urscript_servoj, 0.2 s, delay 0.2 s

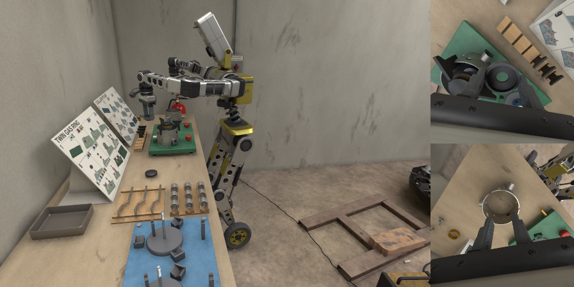R joints 118 83 -100 133 -75 102 4, 291 -310 205, 0 0 -100, -73 69 0, 33. L joints 96 26 -89 81 -86 95 -104, 505 112 176, 0 0 -100, 35 -94 0, 57. Torso joints 426. Base. Camera 562 1429 571, -29 -87 -40, -95 31 1
servoj([2.0656, 1.4550, -1.7376, 2.3228, -1.3041, 1.7723, 0.0746]) # right
rq_move(179) # right
servoj([1.6756, 0.4563, -1.5471, 1.4167, -1.4923, 1.6550, -1.8169]) # left
rq_move(122) # left
set_torso([0.426])
set_base([0.000, 0.000, 0.0000])

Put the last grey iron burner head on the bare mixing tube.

servoj([2.0631, 1.4570, -1.7394, 2.3248, -1.3074, 1.7691, 0.0741]) # right
servoj([1.7071, 0.3113, -1.5185, 1.5333, -1.4459, 1.6686, -1.5504]) # left
rq_move(145) # left
set_torso([0.427])
set_base([0.000, 0.000, -0.0001])
